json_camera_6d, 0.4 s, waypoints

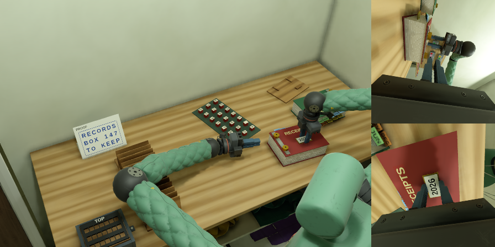R 527 62 1800, 1 72 70, 33 65 -68, 29. L 308 81 1757, 99 -12 11, -1 -72 -69, 7. Base. Camera 1388, -1 -72 -70
{"right": {"position": [0.527, 0.062, 1.800], "rotation": [0.943, -0.236, 0.235, 0.333, 0.655, -0.679], "gripper": 0.029}, "left": {"position": [0.308, 0.081, 1.757], "rotation": [-0.160, -0.683, 0.713, -0.009, -0.721, -0.692], "gripper": 0.007}, "base": [0.000, 0.000, 0.000]}

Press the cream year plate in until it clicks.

{"right": {"position": [0.526, 0.059, 1.798], "rotation": [0.941, -0.238, 0.241, 0.339, 0.657, -0.674], "gripper": 0.000}, "left": {"position": [0.309, 0.080, 1.757], "rotation": [-0.160, -0.685, 0.711, -0.003, -0.720, -0.694], "gripper": 0.008}, "base": [0.000, 0.000, 0.000]}
